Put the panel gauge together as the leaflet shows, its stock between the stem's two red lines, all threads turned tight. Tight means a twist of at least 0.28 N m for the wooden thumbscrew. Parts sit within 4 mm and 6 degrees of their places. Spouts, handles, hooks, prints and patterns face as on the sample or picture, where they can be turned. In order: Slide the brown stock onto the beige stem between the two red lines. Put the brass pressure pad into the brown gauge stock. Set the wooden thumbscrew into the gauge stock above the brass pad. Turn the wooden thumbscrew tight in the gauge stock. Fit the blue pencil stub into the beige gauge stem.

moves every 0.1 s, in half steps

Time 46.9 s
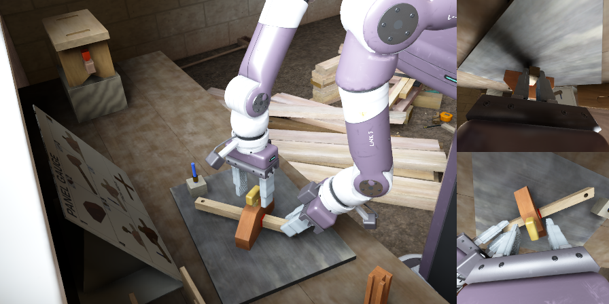C536 R503649414500600500423501563054e539539443 L519662405442576528457500410019e549549388

R502498500500474500500
R502498500500448502500
R501498502501418502500
R501498502501396502500
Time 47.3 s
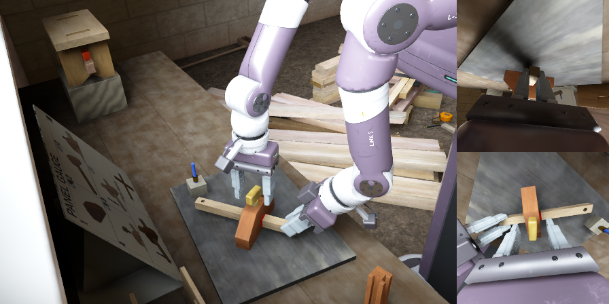C536 R503649414500600500406500533054e539539443 L519662405442576528457500410019e549549388

R502498500502388500500
R502498500500386500500
R502498500500386500500
R502498500500384502500
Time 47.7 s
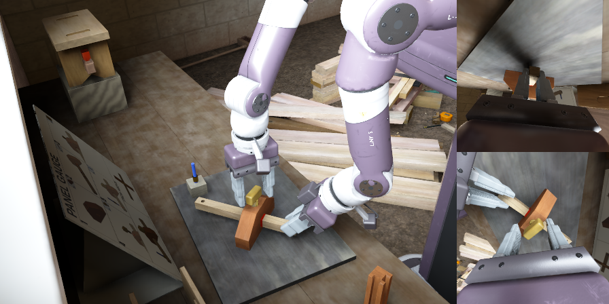C536 R503649414500600500412500453054e539539443 L519662405442576528457500410019e549549388

R502498500501384502500
R502498500501386502500
R502498500502386500500
R501498502500386500500
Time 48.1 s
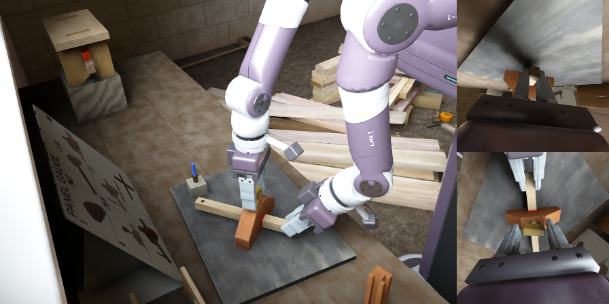C536 R503649413500600500476500403054e539539443 L519662405442576528457500410019e549549388

R501498502500384500500
R502498500500384502500
R502498500501386502500
R502498500501386502500
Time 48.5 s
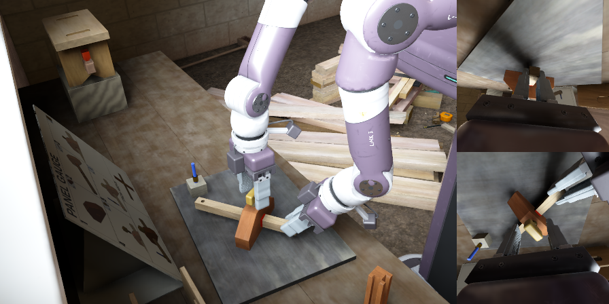C536 R503649413500600500556500417054e539539443 L519662405442576528457500410019e549549388

R504498501501384502500
R504498501502384500500
R501498502502386500500
R501498502500386502500
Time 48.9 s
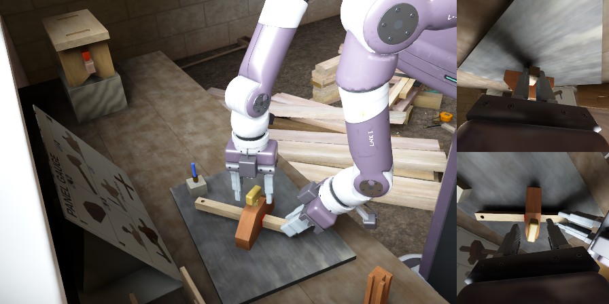C536 R503649413500600500599500486054e539539442 L519662405442576528457500410019e549549388

R502498500500386502500
R502498500501386502500
R502498500501384502500
R502498500502384500500
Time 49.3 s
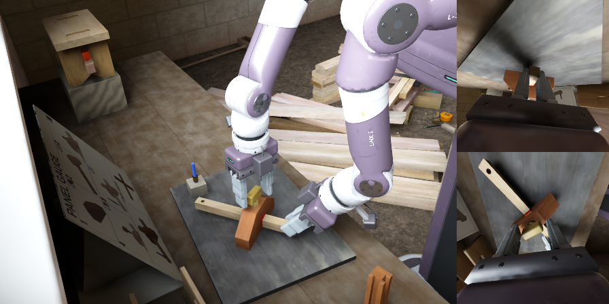C536 R503649413500600500576500564054e539538442 L519662405442576528457500410019e549549388

R502498500500386500500
R502498500500386502500
R501498502500386502500
R501498502501388502500
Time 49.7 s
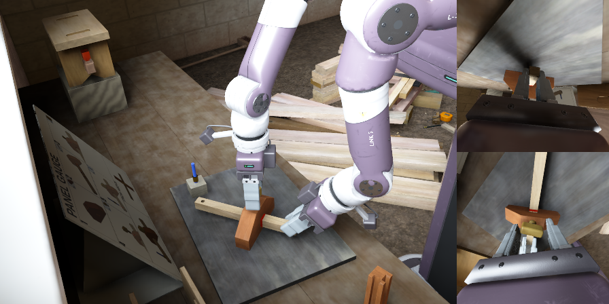C536 R503649413500600500504500600054e538538442 L519662405442576528457500410019e549549388

R502498500501406502500
R502498500500430500460
R502498500500460500460
R501498502500486500464
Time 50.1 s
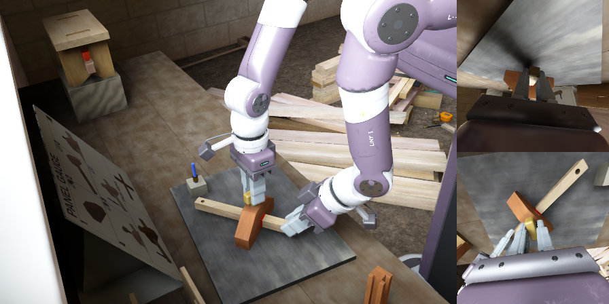C536 R503649413500600500453500588015e538538442 L519662405442576528457500410019e549549388

hold
hold
R502498500
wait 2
R502498500500526500500
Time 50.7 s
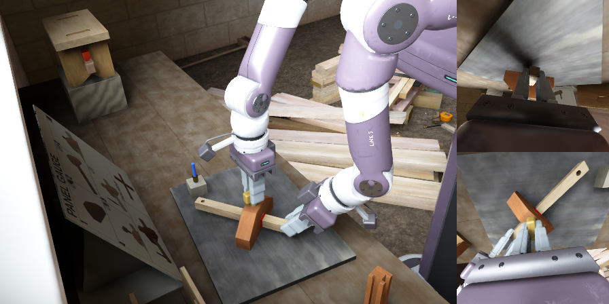C536 R503649414500600500452500588015e538538442 L519662405442576528457500410019e549549388

R502498500500554500500
R502498500498582500500
R501498502498602500500
R501498502498612500500
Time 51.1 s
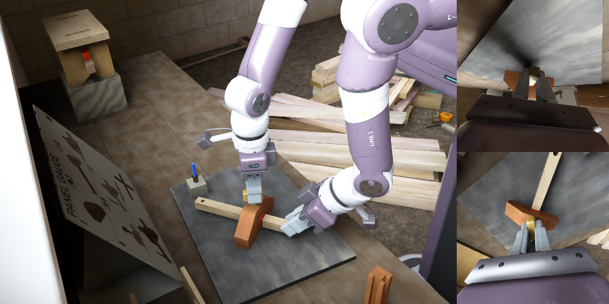C536 R503649413500600500505500600015e538538442 L518662405442576528457500410019e549549388

R501500502500616500500
R502500500500616498500
R502500500499616498500
R501500502498614500500
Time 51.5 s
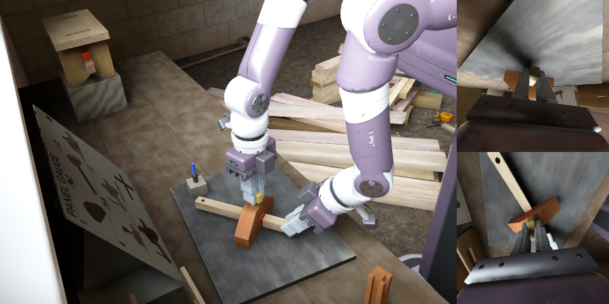C536 R503649413501600500578499563015e538538442 L519662405442576528457500410019e549549388

R503500503498614500500
R503500503498616500500
R503500503498616500500
R501502502499616498500
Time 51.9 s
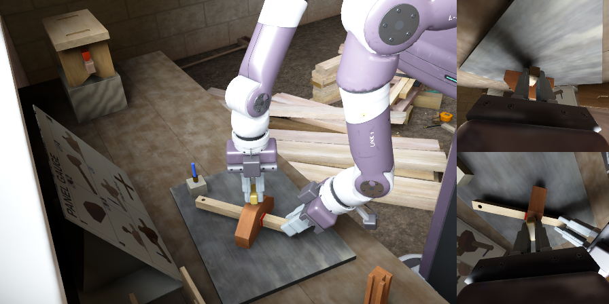C536 R503649413500600500599500485015e538538442 L519662405442576529456500410019e549549388

R501502502499614498500
R503502503498614500500
R503500503498616500500
R504502501498616500500
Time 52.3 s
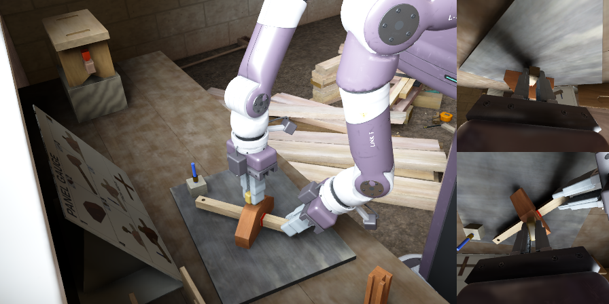C536 R503649413500600500555500416015e538538442 L519662405442576529456500410019e549549388

R504502501499616498500
R504500501498614500500
R503500503498614500500
R504500501498616500500
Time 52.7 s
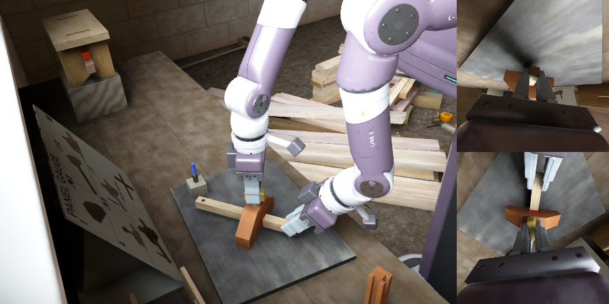C536 R503649414500600500475500403015e538538442 L519662405442576528457500410019e549549388

R504500501498616500500
R504500501498614500500
R502500500498614500500
R502498500498616500500
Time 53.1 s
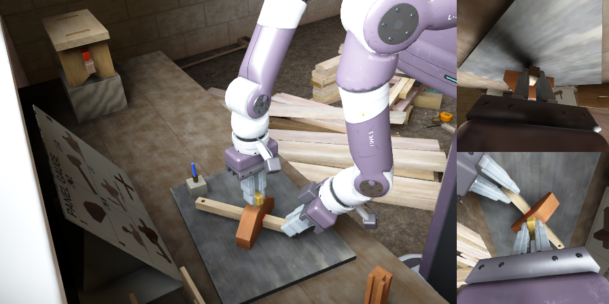C536 R503650414500600500411500454015e538538442 L519662405442576528457500410019e549549388

R502498500498616500500
R502498500498614500500
R502498500498612500500
R502498500500594500500
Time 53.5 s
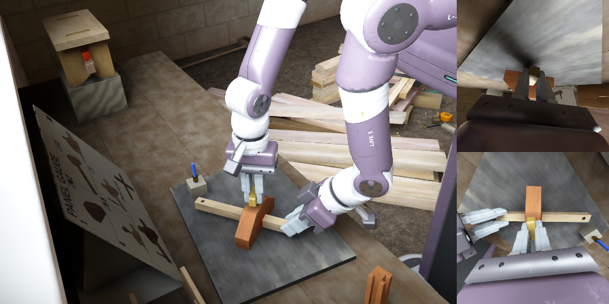C536 R503650414500600500406500534015e538538442 L518662405442576528457500410019e549549388

R502498500500570500539
R502498500500540500500
hold
R500498502500502500500
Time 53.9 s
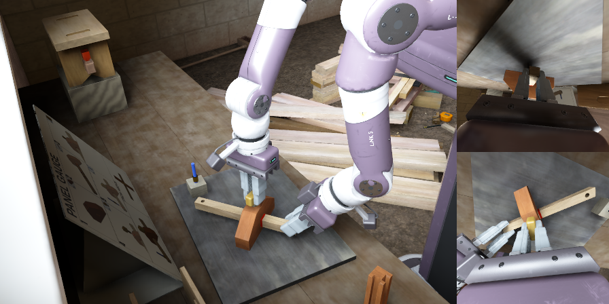C536 R503650413500600500423500564015e538538442 L518662405442576528457500410019e549549388

hold
hold
hold
hold
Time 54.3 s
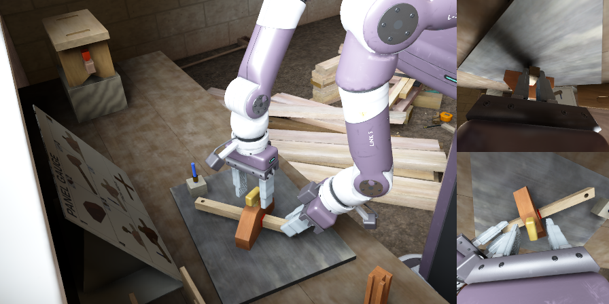C536 R503650414500600500423500563054e538538442 L519662405442576528457500410019e549549388

R504498501500496500500
R502498500500476500500
R502498500500452500500
R502498500500424502500
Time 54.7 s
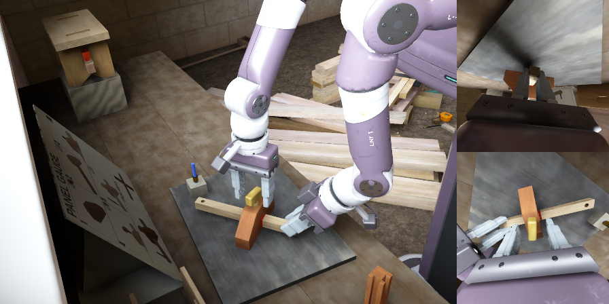C536 R503650413501600500410501543054e538538442 L519662405442576528457500410019e549549388

R502498500500404502500
R502498500501396502500
R502498500502394500500
R502498500500394500500
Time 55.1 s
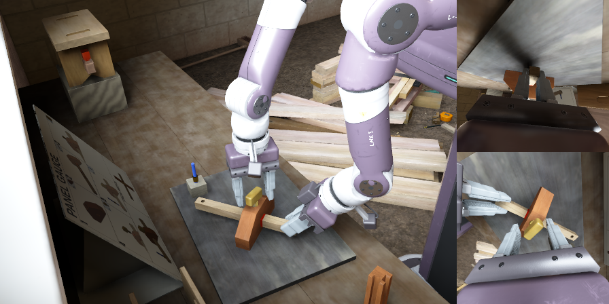C536 R503650413500600500405500469054e538538442 L519662405442576528457500410019e549549388

R501498502500394500500
R501498502500394502500
R502498500501394502500
R502498500501394502500
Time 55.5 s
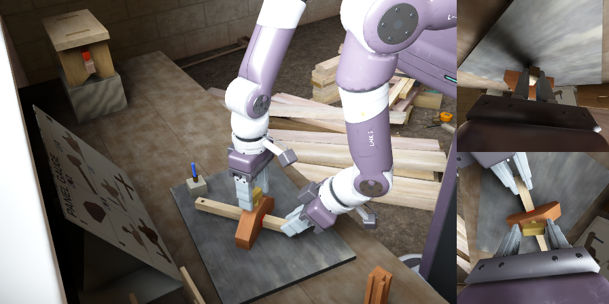C536 R503650413500600500453500412054e538538442 L519662405442576528457500410019e549549388

R504498501500394500500
R503498503500394500500
R501498502501392502500
R502498500501392502500
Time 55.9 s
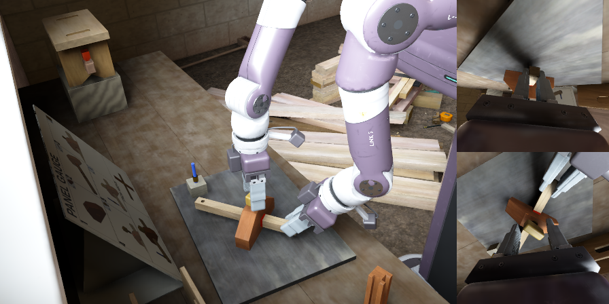C536 R503650414500600500529500404054e538538442 L519662405442576528457500410019e549549388

R502498500502396500500
R502498500500414500500
R502498500500436500460
R501498502500464502460
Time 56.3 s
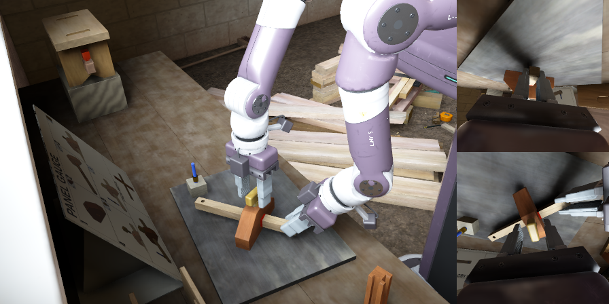C536 R503650413501600500576499435030e537538442 L519662405442576528457500410019e549549388

R501498502500486502460
R502498500500498500485
R502498500
hold
hold
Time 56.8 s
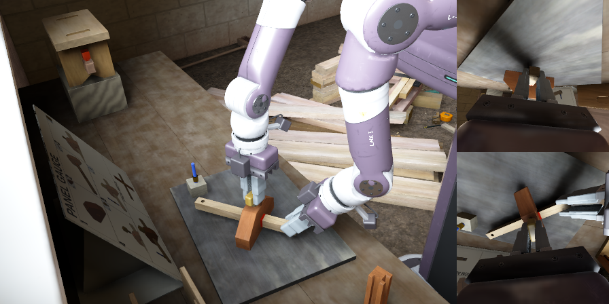C536 R503650413500600499578499437015e537538442 L519662405442576528457500410019e549549388

R504498501500524500500
R504498501500552500500
R502498500500578498500
R501498502499594498500
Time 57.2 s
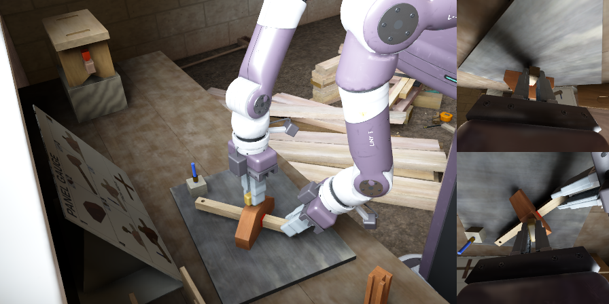C536 R503650413500600500560500420015e537538441 L519662405442576528457500410019e549549388

R501500502498604500500
R502500500500606500500
R502500500500606500500
R501500502498608500500
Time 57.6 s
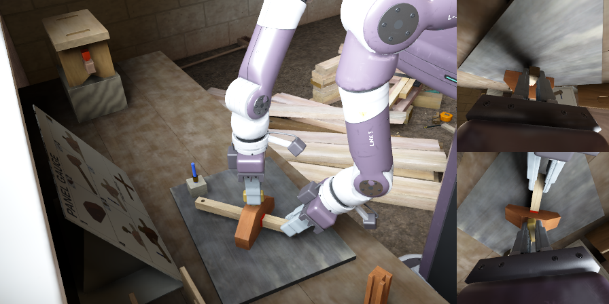C536 R503650413500600501480501402015e537538441 L519662405442576528457500410019e549549388

R501500502496608499500
R501500502498606500500
R501500502498606500500
R501500502498606500500
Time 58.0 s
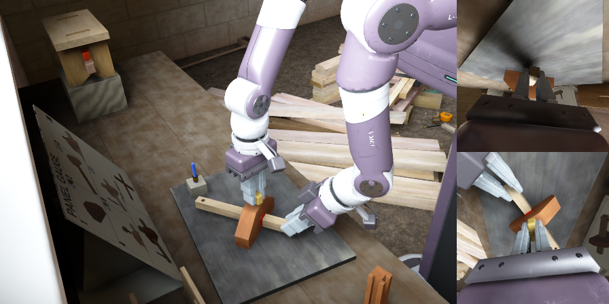C536 R503650413500600500417501444015e537538441 L519662405442576528456500410019e549549388

R501500502498608500500
R501502502498608500500
R501502502498606500500
R501502502498602501500
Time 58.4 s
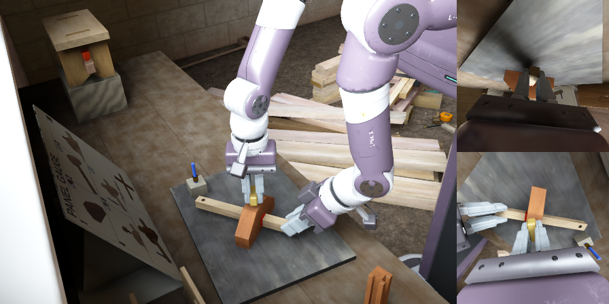C536 R503650413501600501402501519015e537538441 L519662405442576529456500410019e549549388

R503502503498588501500
R501502502498566501539
R501502502498538501500
hold
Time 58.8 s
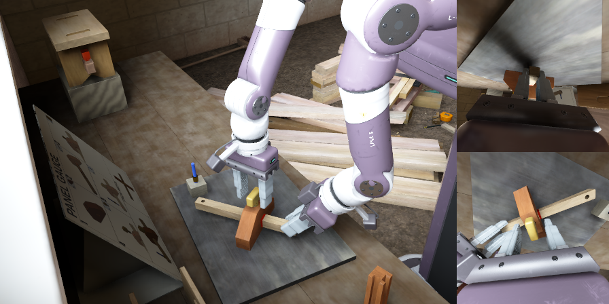C536 R503650414500600500422500563054e537538441 L519662405442576528457500410019e549549388

hold
R502496499500494500500
R502496499500474500500
R502498500500448500500
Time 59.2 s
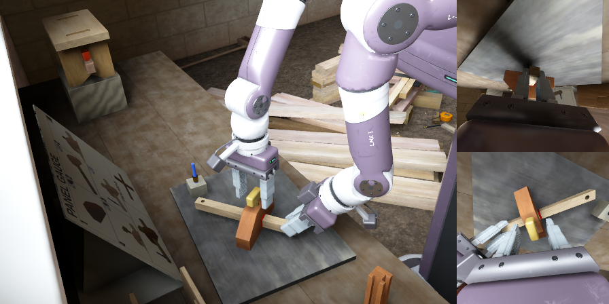C536 R503650413500600500418500558054e537538441 L519662405442576528457500410019e549549388

R501498502500418502500
R501498502501396502500
R502498500501388502500
R502498500500386500500
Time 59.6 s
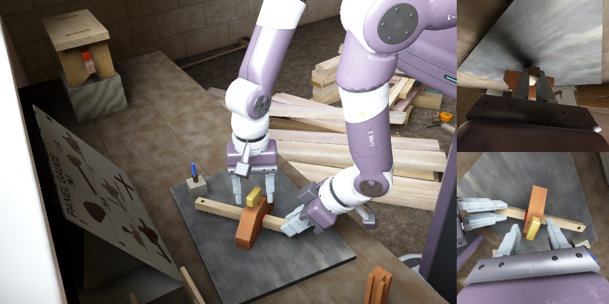C536 R503650414500600500400500493054e537538441 L519662405442576528457500410019e549549388

R502498500500384500500
R502498500501384502500
R502498500501386502500
R502498500500386500500
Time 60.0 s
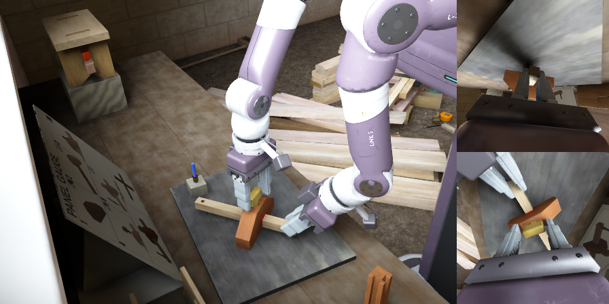C536 R503650413500600500439500421054e537538441 L519662405442576528457500410019e549549388

R501498502500386500500
R501498502501384502500
R502498500501384502500
R502498500500386500500
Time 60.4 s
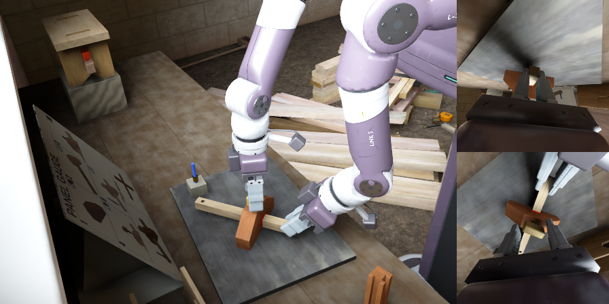C536 R503650414500600500518500402054e537538441 L519662405442576528457500410019e549549388

R502498500500386500500
R502498500501386502500
R502498500501384502500
R502498500501384502500
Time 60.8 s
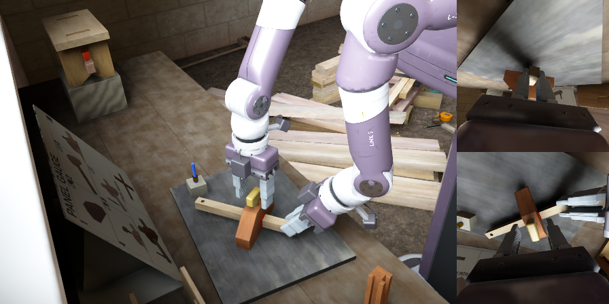C536 R503650413500600500585500447054e537538441 L519662405442576528457500410019e549549388

R501498502500386502500
R503498503500386502500
R502498500502386500500
R502498500501386502500
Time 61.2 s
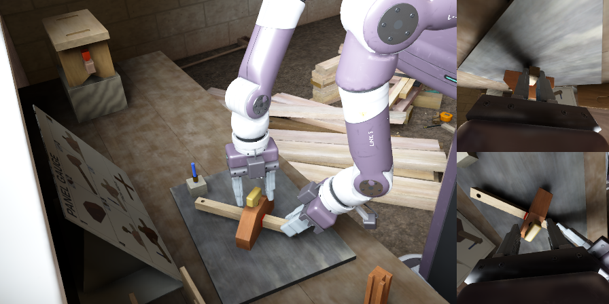C536 R503650414500600500596500528054e537538441 L519662405442576528457500410019e549549388

R502498500501384502500
R501498502500384502500
R502498500500386500500
R502498500501386502500
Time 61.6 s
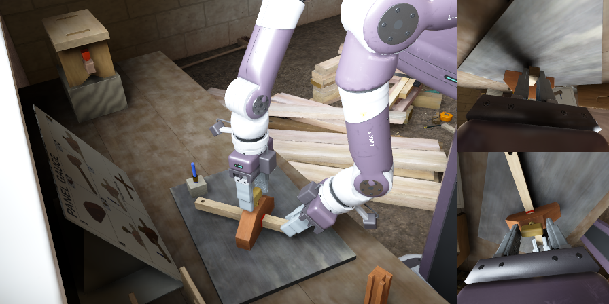C536 R503650414501600499544500590054e537538441 L519662405442576528457500410019e549549388

R502498500501384502500
R502498500500388502500
R502498500500406500500
R501498502500430500460
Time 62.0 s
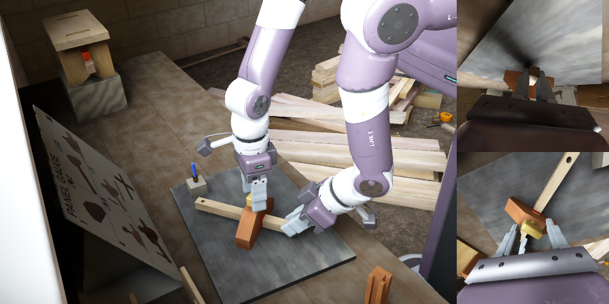C536 R503650413500600500468500595054e537538441 L519662405442576528457500410019e549549388

R501498502500462502460
R502498500500486502461
hold
hold
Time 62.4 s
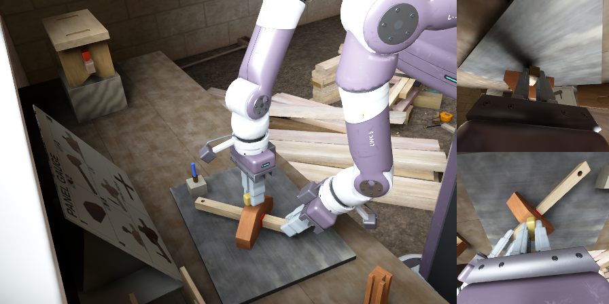C536 R503650413500600500452500588015e537538441 L519662405442576528457500410019e549549388

hold
R501498502500526500507
R501498502500556498500
R502498500499584498500
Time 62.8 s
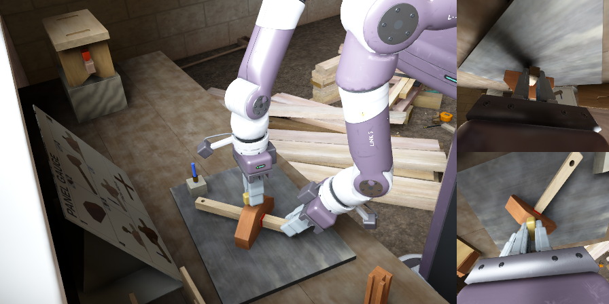C536 R503650413500600500476500597015e537538441 L519662405442576528457500410019e549549388

R502498500498604500500
R504500501500614500500
R502500500500616500507
R501500502499616498500
